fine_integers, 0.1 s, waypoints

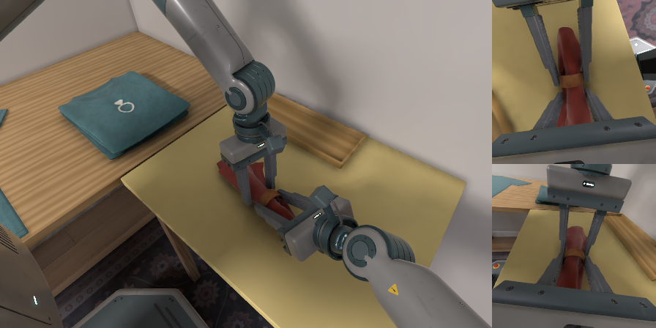R 514 -123 842, 15 82 -55, 98 -17 0, 52. L 523 -76 829, -3 -13 -99, -98 18 0, 56. Base. Camera 256 -320 1343, 45 48 -76, 71 -71 -3
51403,-12299,84168,-17831,-14982,-9696,5165,52251,-7614,82886,19488,-23257,1242,5605,0,0,0

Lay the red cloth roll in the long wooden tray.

51378,-12243,84382,-17802,-14944,-9720,4816,52729,-5138,83522,19485,-23240,1202,5605,69,6,3
